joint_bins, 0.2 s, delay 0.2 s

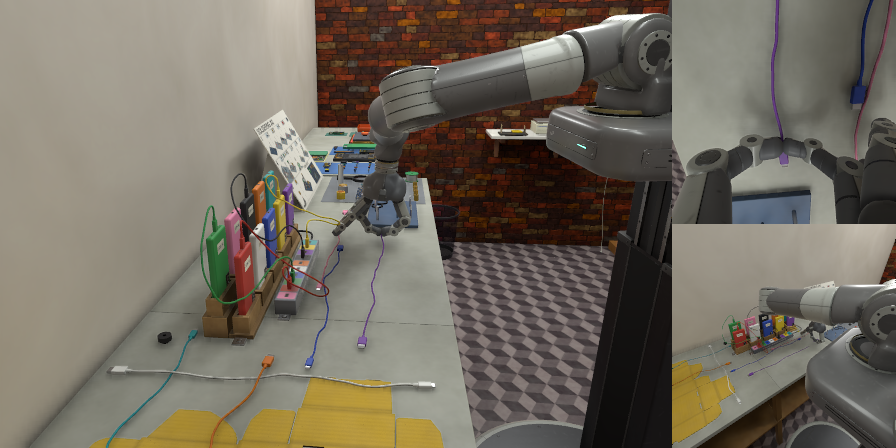R joints -9 99 -71 101 -48 -87 120, 457 -360 826, 6 -1 -100, 98 -21 7, 0, tips 0 -13 157, 30 115 165, 0 7 160, -30 114 166. Torso joints 912. Base. Camera 583 951 1338, 0 -94 -34, -100 1 -1

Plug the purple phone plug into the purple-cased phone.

128 128 128 128 128 128 128 0 128 129 128 128 123 131 128 126 128 128 127 128 128 128 128 128
